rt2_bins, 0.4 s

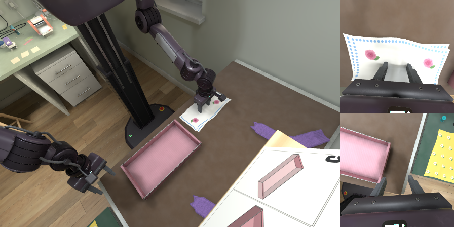R 406 -367 146, 26 0 -97, 34 -94 9, 61. L 407 186 26, 0 0 -100, 1 -100 0, 52. Base. Camera 696 -196 736, -46 28 -84, 68 72 -14

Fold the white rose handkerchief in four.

0 128 128 128 128 128 128 114 128 128 128 128 128 128 143 128 128 128
